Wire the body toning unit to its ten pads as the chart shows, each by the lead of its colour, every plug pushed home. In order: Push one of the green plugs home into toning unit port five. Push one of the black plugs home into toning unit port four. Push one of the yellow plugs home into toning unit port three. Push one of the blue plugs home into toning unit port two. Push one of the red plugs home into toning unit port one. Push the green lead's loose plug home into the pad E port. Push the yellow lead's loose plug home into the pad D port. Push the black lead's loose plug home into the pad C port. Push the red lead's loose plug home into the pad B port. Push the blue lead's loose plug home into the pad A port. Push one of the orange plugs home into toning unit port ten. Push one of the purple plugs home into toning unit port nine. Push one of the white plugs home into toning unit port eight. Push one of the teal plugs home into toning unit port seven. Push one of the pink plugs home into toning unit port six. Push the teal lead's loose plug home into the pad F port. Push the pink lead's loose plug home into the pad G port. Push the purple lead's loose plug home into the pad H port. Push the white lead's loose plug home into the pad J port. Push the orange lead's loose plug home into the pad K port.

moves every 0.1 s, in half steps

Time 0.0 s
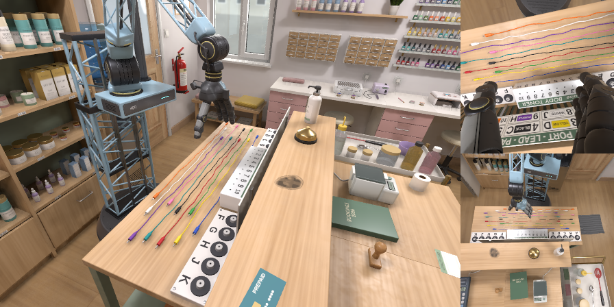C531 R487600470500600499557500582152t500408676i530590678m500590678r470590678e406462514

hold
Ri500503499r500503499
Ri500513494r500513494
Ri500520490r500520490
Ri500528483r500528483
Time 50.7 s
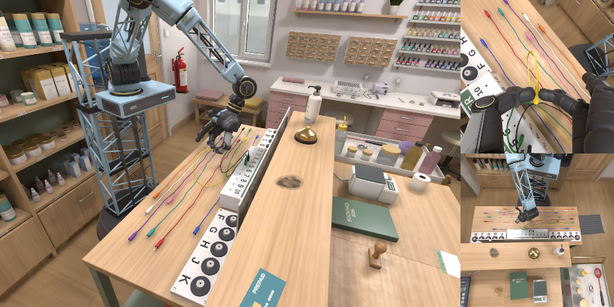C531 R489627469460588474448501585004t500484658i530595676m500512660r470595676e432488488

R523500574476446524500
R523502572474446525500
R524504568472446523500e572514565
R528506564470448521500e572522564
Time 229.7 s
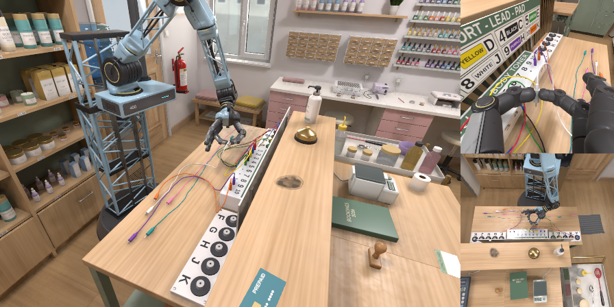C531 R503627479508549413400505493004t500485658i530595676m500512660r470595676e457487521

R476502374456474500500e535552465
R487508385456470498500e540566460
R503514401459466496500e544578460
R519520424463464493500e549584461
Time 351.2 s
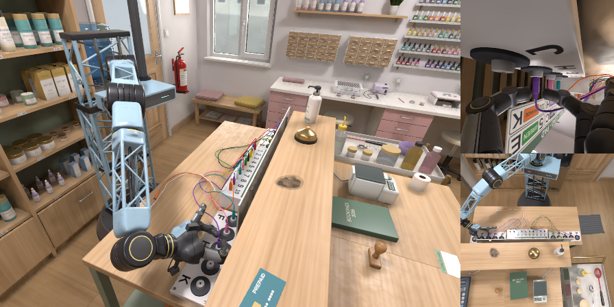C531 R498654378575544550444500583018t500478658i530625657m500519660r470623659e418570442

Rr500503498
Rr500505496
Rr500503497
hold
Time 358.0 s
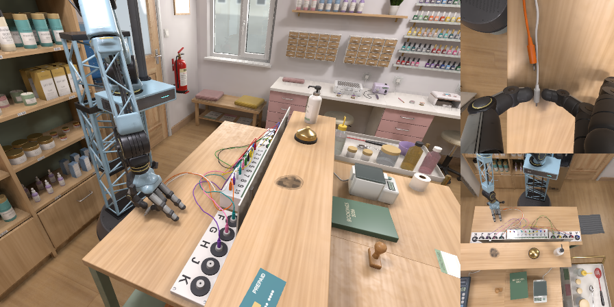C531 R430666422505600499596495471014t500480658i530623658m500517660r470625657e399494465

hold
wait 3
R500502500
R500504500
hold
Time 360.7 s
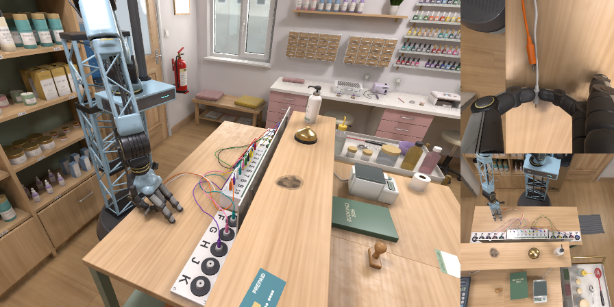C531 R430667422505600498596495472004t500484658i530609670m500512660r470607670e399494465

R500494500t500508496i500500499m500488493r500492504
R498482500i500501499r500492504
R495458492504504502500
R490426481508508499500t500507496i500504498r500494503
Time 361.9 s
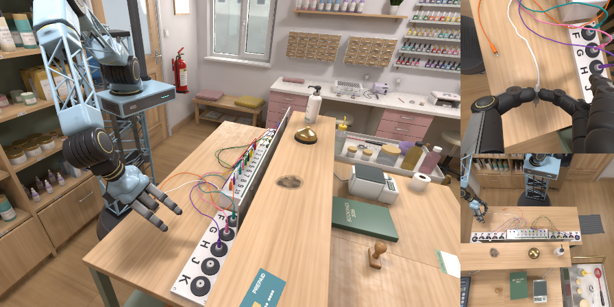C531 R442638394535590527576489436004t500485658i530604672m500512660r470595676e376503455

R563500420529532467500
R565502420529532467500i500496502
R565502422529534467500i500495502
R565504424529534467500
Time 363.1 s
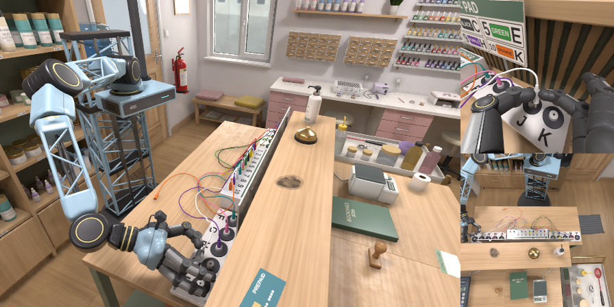C531 R485641358593536511512500401004t500485658i530594676m500512660r470595676e370557434

R531526513499514492500
R517520512
R509514509
R505506506500502500500
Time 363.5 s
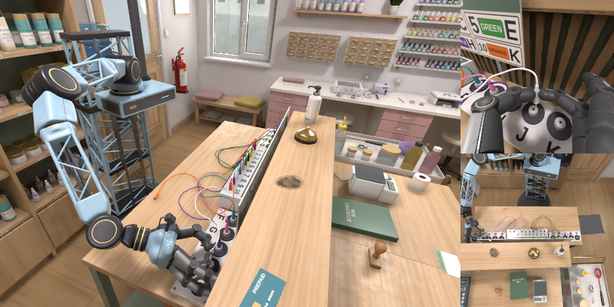C531 R491646360595531504504500400004t500485658i530594676m500512660r470595676e368560434

hold
R500500500
hold
hold
hold
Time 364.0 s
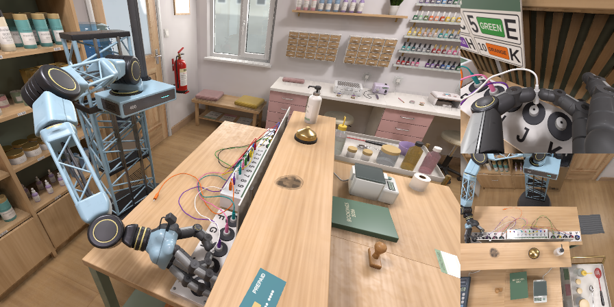C531 R492646360595531503503500400004t500485658i530594676m500512660r470595676e368560434

R502506502
R504512504
R506514503
R506512503
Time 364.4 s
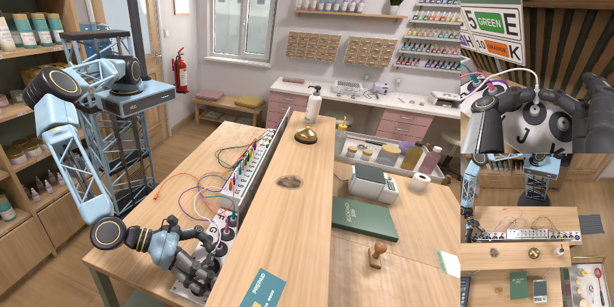C531 R492648361595531503503500400004t500485658i530594676m500512660r470595676e368562434

R506512503
R504512504502500500500
R504512502
R502510502
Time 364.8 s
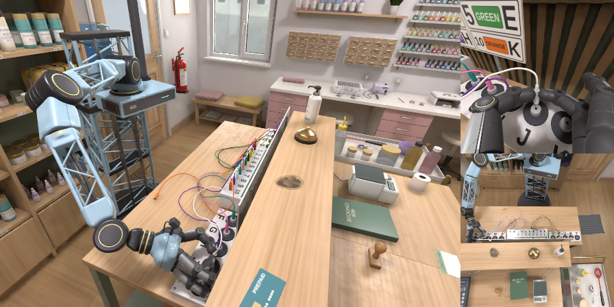C531 R493651361595531503503501400004t500485658i530594676m500512660r470595676e369564434

R500508500
R500506500
R498506500
R498506500
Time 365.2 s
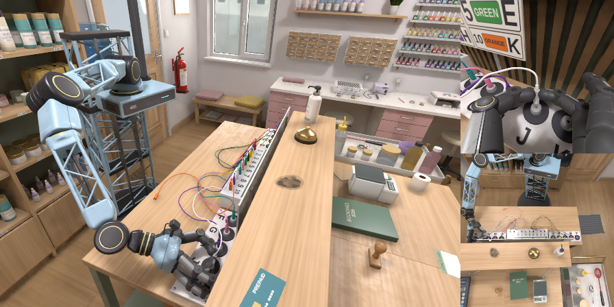C531 R493652361595531503503501400004t500485658i530594676m500512660r470595676e369565434

hold
hold
hold
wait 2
R492502501500494500500
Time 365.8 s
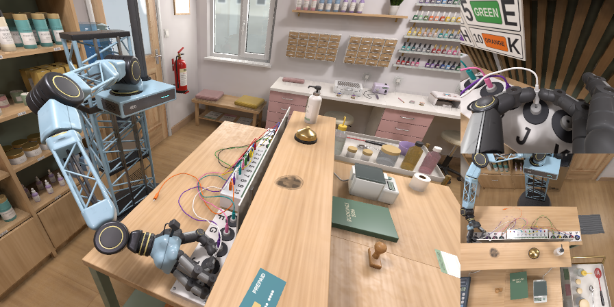C531 R493652361595531503503501400004t500485658i530594676m500512660r470595676e369565434

R486504499500490500500
R486506499500488500500
R488506499500488500500
R490508499500486500500
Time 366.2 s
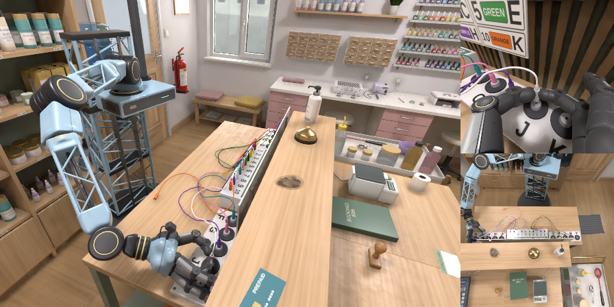C531 R491653361595531510511500401004t500485658i530594676m500512660r470595676e372568434

R490508499500486500500
R494510501
R498510502
hold
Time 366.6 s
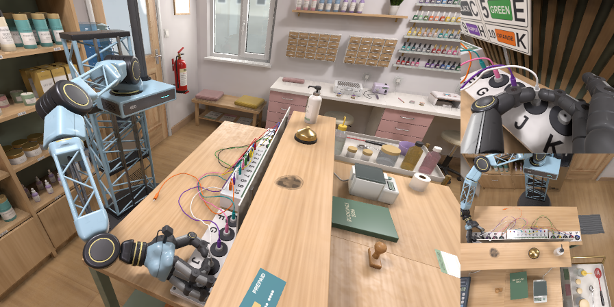C531 R489654361594531516517500401004t500485658i530594676m500512660r470595676e375571433

R502508502
hold
hold
hold
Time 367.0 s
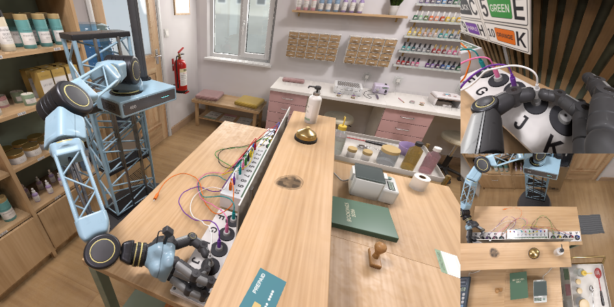C531 R490654361594531516517500401004t500485658i530594676m500512660r470595676e375572433

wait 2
R500506502t500511493i500502499m500482488r500501500
R500510502t500513492m500478486
R500512502t500514491i500501500m500477485r500499500
R500514502
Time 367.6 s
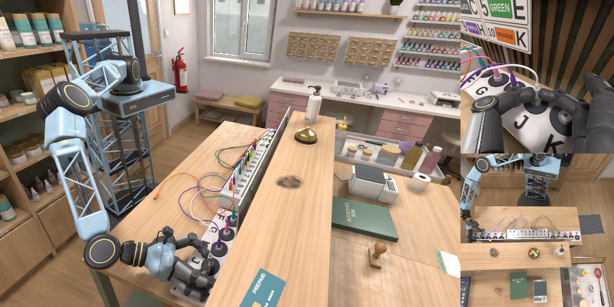C531 R490654361594530516517500401004t500485658i530596676m500512660r470596676e375572433

Ri500499501
Rt500511493m500482489
R500508502t500504498i500500499m500494497
R500504502t500499500i500501499m500500501r500500501
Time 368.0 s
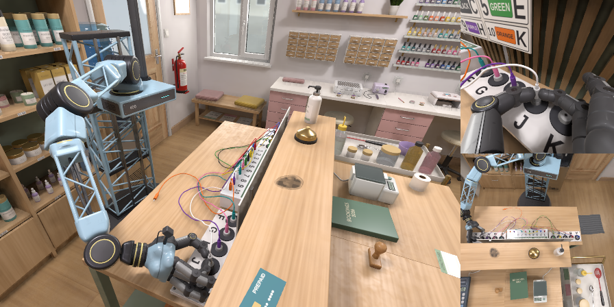C531 R490655361594530516517500401004t500484658i530595676m500512660r470595676e375572433

R504502504500502500500m500501500
R506498503498506500500t500498500i500501500
R510494503494510501500m500502500r500499500
R512490503492510499500t500496500m500504500r500501499
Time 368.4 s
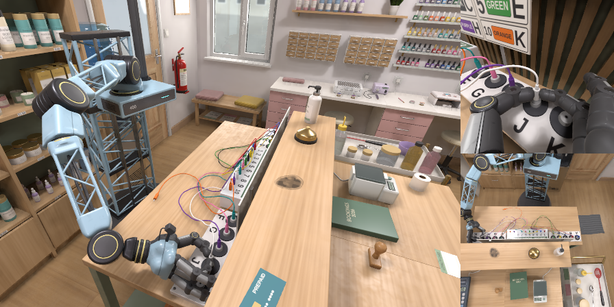C531 R491654361595531510512496401007t500483658i530596676m500514661r470595676e373570433

R510490503494508499500t500495500i500509495m500506500r500510495
R506494501496506500500i500517490m500506499r500517491
Rt500498500i500517490m500503500r500516490
Rt500500499i500515490r500515489
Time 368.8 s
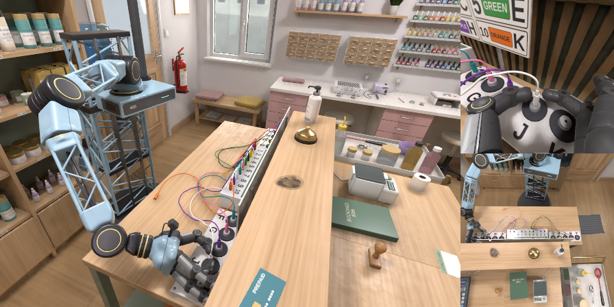C531 R492653362595531506509493401017t500479658i530612666m500519660r470612667e370567434

Rt500501500i500511492m500499500r500513490
Rt500505500i500510492m500496500r500511491
Rm500495500
Rt500505500i500504497m500495500
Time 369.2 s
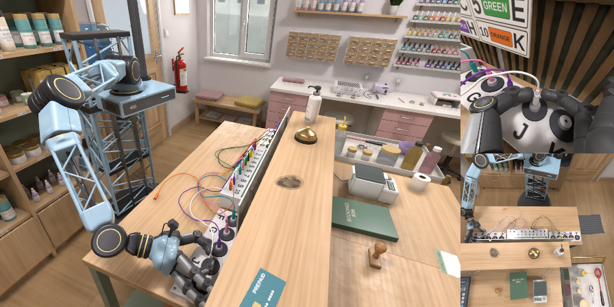C531 R492653361595531506509494401010t500482658i530623658m500516660r470624657e370567434

Rt500504500m500495500
Rt500501498i500499500m500496497r500500501
Rt500506495i500496504m500487492r500497503
Rt500510493i500493506m500480487r500493506
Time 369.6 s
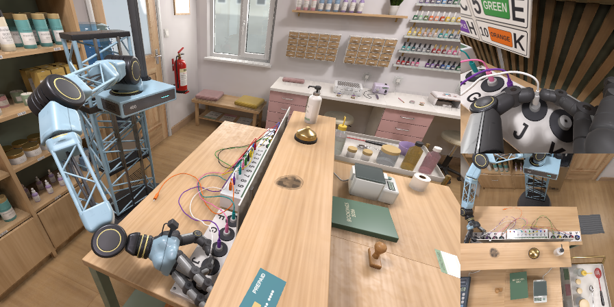C531 R492653361595531506509494401007t500483657i530623658m500514660r470624657e370567434

Rt500512493i500492506m500480487r500493506
R500502500t500513493i500492506m500479488r500492506
R500506500i500492506r500492506
R500512502i500492505r500492506
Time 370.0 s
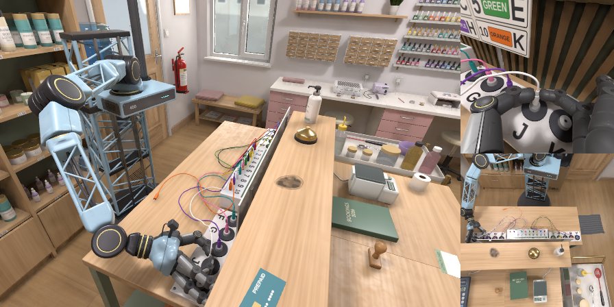C531 R492653361595531506509493401005t500484657i530612667m500513659r470613666e370567434

R500516502i500492505r500492505
R500518502i500492505r500492505
R500520500t500512494i500492505r500492505
R500522502i500492505r500492505
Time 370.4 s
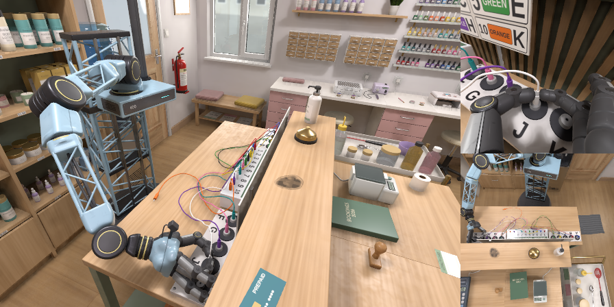C531 R492654361595531506509493401005t500485656i530604672m500513659r470605671e370568434

hold
R500516500
hold
hold
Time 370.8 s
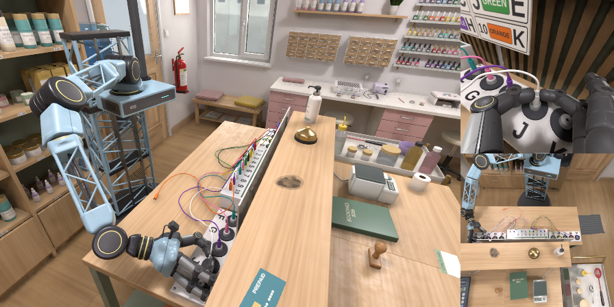C531 R493655361595531506509493401005t500485656i530598675m500513659r470599675e371569434

R500508500t500509495m500484491
R500502500t500503498m500494497
R500502500t500499500m500499500
R500502502m500501500
hold
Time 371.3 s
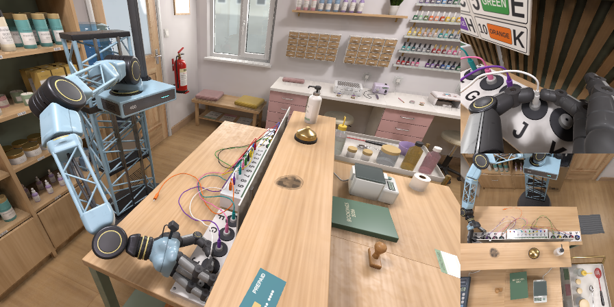C531 R492654361595531506509493401008t500483657i530598675m500514660r470599675e370568434

Rt500499500
Rt500497499m500502499
R500500500
R498498500t500497500
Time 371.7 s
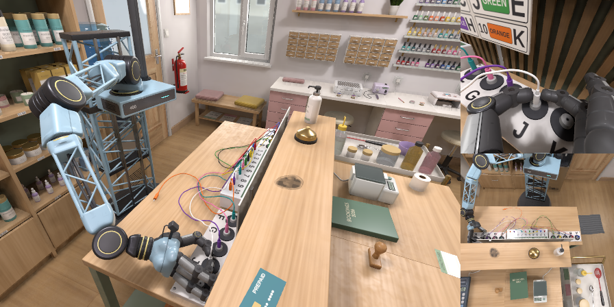C531 R492655361595531506509494401013t500481656i530598675m500517659r470599675e370568434

R490494499t500500501i500503498m500502500r500503498
R480488500t500500501i500514491r500514491
R468480501t500500501i500520487m500501501r500519487
R459470508500496504500r500516489
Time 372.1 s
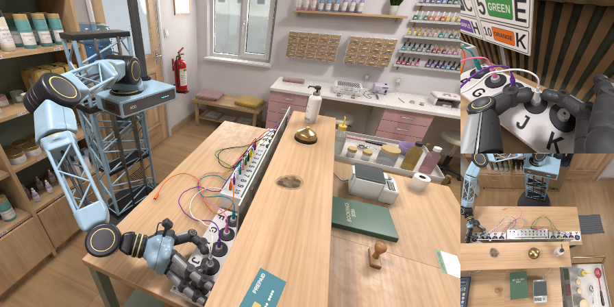C531 R487652362595531506509494401015t500480657i530614666m500518660r470614666e367566434

R445448531499488512500i500513490r500512491e449438509
R437430558496478520500i500508493r500508494e433416516
R435432574489470527500r500505496e452394523
R441448582483464532500i500503497r500503497
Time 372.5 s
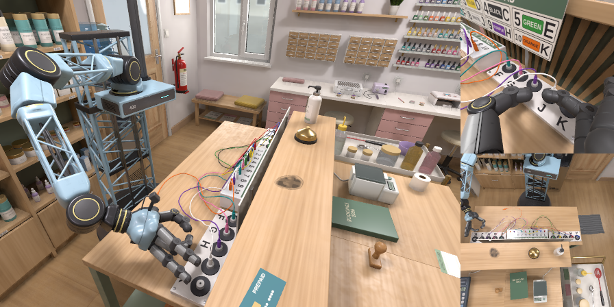C531 R474640374587546518525490404015t500480657i530623658m500518660r470624658e355549437

R451466581479462532500t500502500i500500501m500497499r500499500
R453478577477462532500t500501500i500501499m500499500r500501499
R455486573475462532500
R458492570473462533500t500500501r500503497
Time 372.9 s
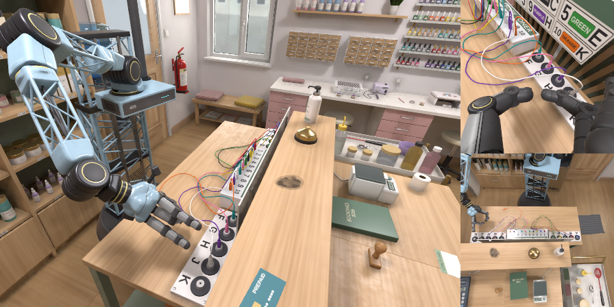C531 R464637390569567528551482416013t500481657i530624657m500517660r470621660e358526444

R460494570473462531500r500505496
R458496568473462531500
R460500568473462531500
R460500568471464531500
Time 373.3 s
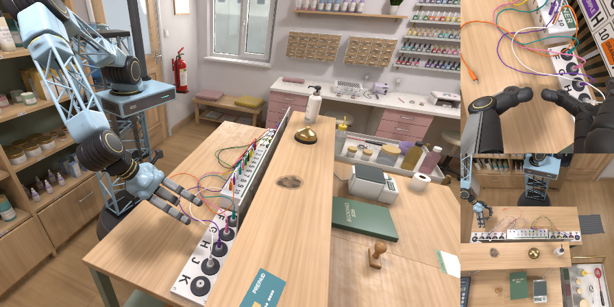C531 R455637404546584527574480436013t500481658i530625657m500517660r470623658e365507452

R461502572471464531500
R459506572471464531500
R459514576471464531500
R455522579471464529500
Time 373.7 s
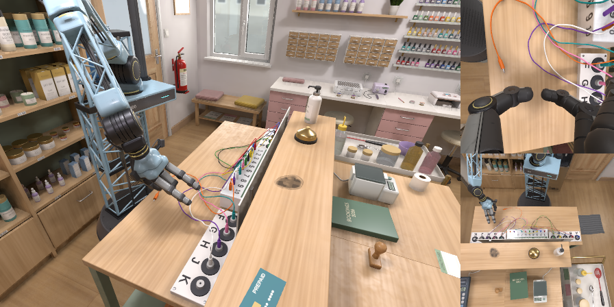C531 R447639417526595518589484457013t500481658i530625657m500517660r470623658e375491464

R452532583472464527500
R450542583474466525500
R457550572480474518500
R463552560485480511500
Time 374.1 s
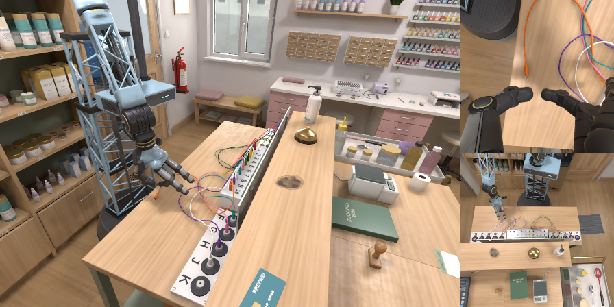C531 R437647433509600504598492480013t500481658i530625657m500517660r470623658e387481474

R472546543491486507500
R481534530494492505500
R492518517
hold
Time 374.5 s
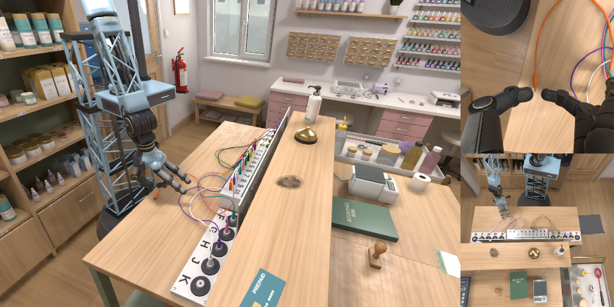C531 R432654440506600500599494487013t500481658i530625657m500517660r470623658e393482475

R500500500500500500500
R500500500
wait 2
R500518504
R501536508498498500500
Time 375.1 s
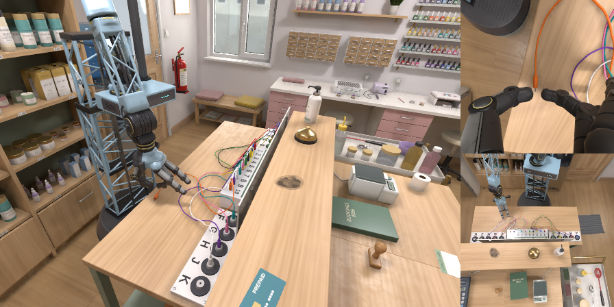C531 R432655439506600500599494487013t500481658i530625657m500517660r470623658e394482474

R501546510
R501542508
R499534506
R500524502
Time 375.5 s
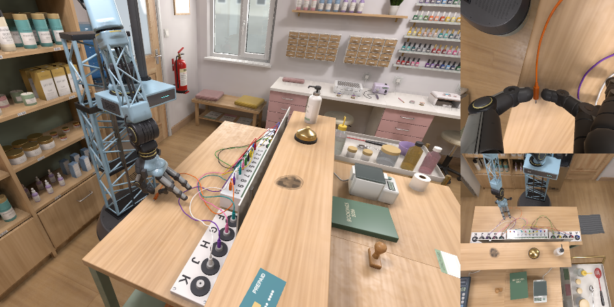C531 R432664441506600499599494488013t500481658i530625657m500517660r470623658e399488470

hold
hold
hold
R502500500
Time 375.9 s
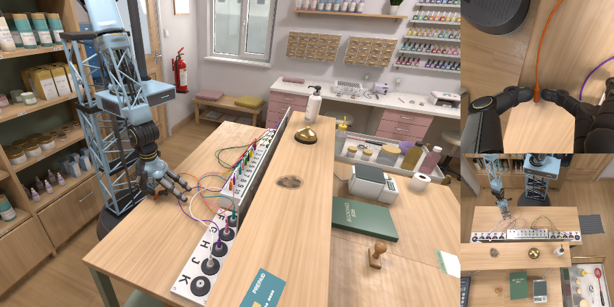C531 R432666441506600499599494488013t500481658i530625657m500517660r470623658e400489470

hold
hold
hold
R500502500
R500506500
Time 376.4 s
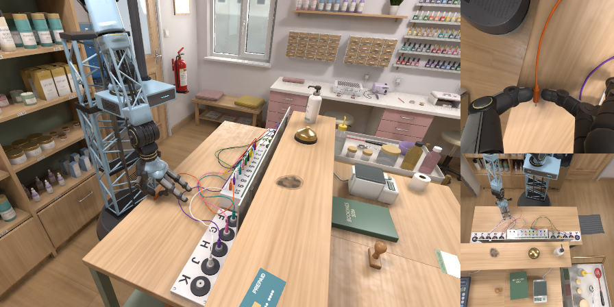C531 R432666441506600499599494488013t500481658i530625657m500517660r470623658e400489470

R500506500
R500504500
hold
R500502500
Rt500504500m500497500r500501499
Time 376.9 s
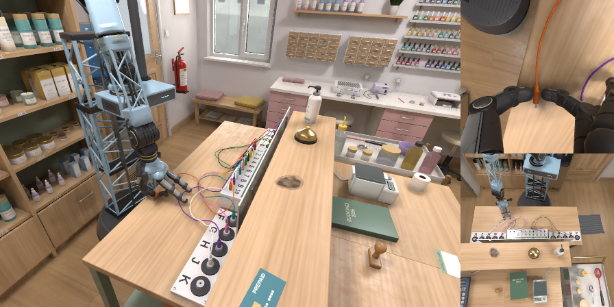C531 R432667441506600499599494488013t500481658i530625657m500517660r470623658e400490469

Rt500505500m500495500
Rt500505500
Rt500504500m500495500r500502498
Rt500500499i500499501m500497499r500502498
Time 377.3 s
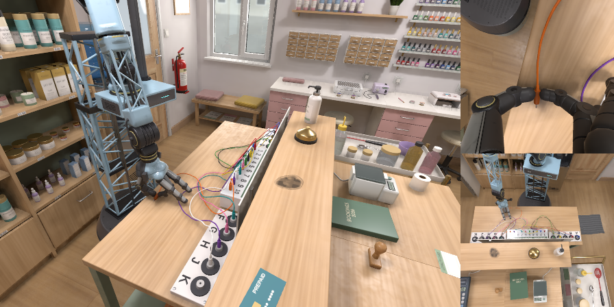C531 R432667441506600499599494488006t500484658i530625657m500514660r470623659e400490469

R500502502t500503497i500496503m500493495r500499501
Rt500506495i500493505m500489492r500495504
Ri500492506r500492507
Rt500505498i500493505m500493497r500492506
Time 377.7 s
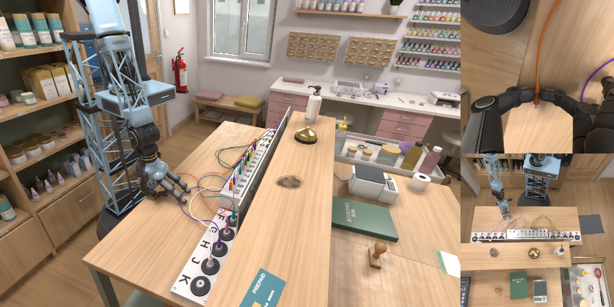C531 R432667441506600499599494488004t500485657i530618661m500512659r470617663e401490469

Ri500495504m500492497r500493505
R500502500t500505498i500495504m500491496r500494504
Ri500495504r500494504
Ri500494504m500490495r500494504
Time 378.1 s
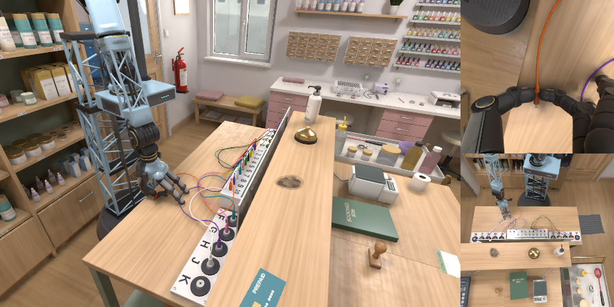C531 R432667441506600499599494488003t500485657i530612666m500512659r470611668e401490469

Ri500493504m500491496
Ri500494504
hold
Rt500506497i500495503m500489495
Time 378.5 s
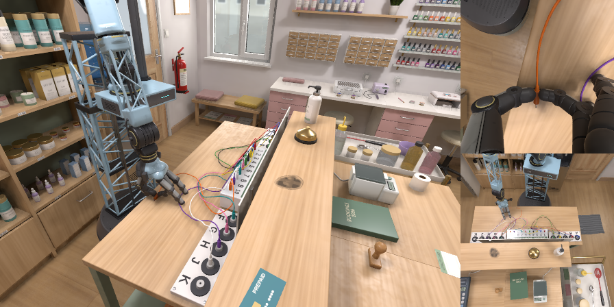C531 R432667441506600499599494488003t500485657i530607669m500512659r470609669e400490469

Rt500507497i500492504m500489494r500496502
R498502500
R500494500i500493504m500488493r500494503
R498484500r500493504
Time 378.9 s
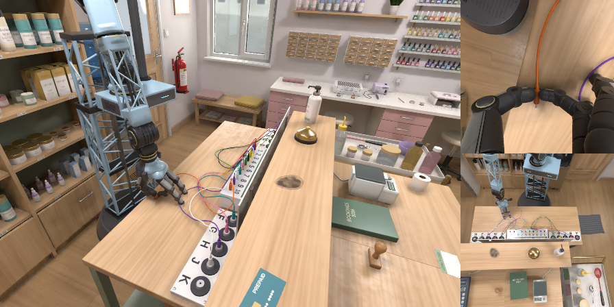C531 R433666441507600499599493488003t500485657i530603671m500512660r470606671e399490469

R495462490502502504500t500508496i500494503r500492504
R492432477506506501500i500494503r500494503
R486408455514514499500r500495502e424462521
R484398433520522494500r500496502e415472514
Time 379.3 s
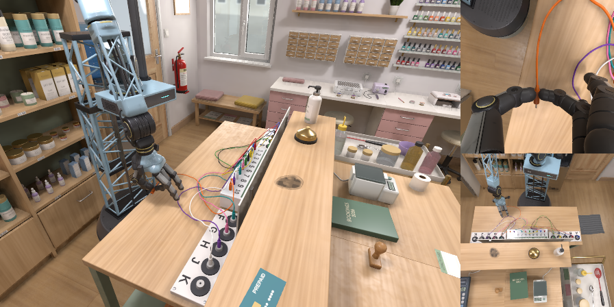C531 R431654437506600503598495483003t500486657i530596675m500512660r470598675e391483473

R496408414525528488500e415496492
R511432401528532481500e418530464
R524458393530532477500e428558440
R534478392530532473500
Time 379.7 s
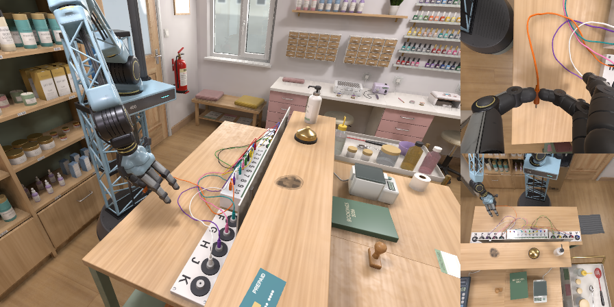C531 R432640421516597516593491464003t500486657i530595676m500512660r470595676e375487468

R540490394527534471500
R542498394525534471500
R544502395525534471500
R545504397525534471500
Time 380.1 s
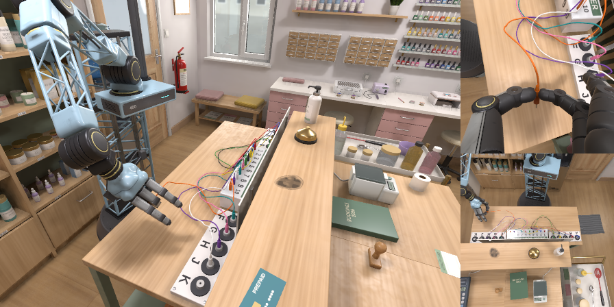C531 R442637397541586529578484439003t500486657i530595676m500512660r470595676e367505453

R545506397525534469500
R545506397525534469500
R547508397525536469500
R545508397525536471500
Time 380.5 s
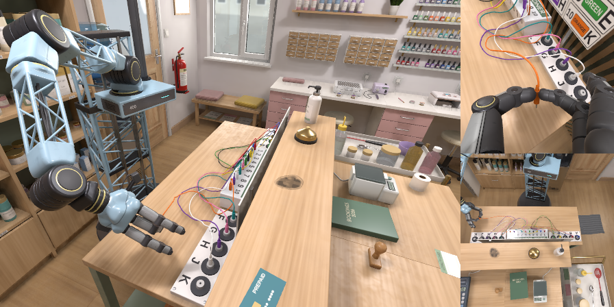C531 R452637376564570532558484420003t500486657i530595676m500512660r470595676e365529442

R545508399525536469500
R547506401525536469500
R547508405523536470500
R552510413521536470500
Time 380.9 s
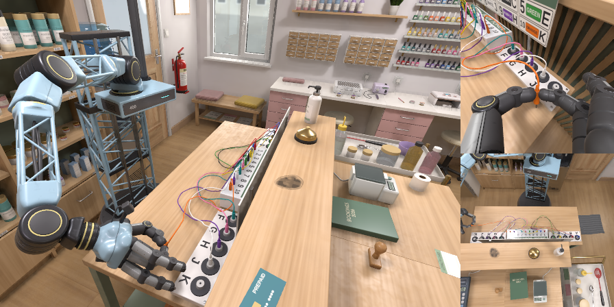C531 R462638356582551525534491407003t500486657i530595676m500512660r470595676e367554435

R553512423517540470500
R554512437513542471500
R558512452509544471500
R561516468505546471500
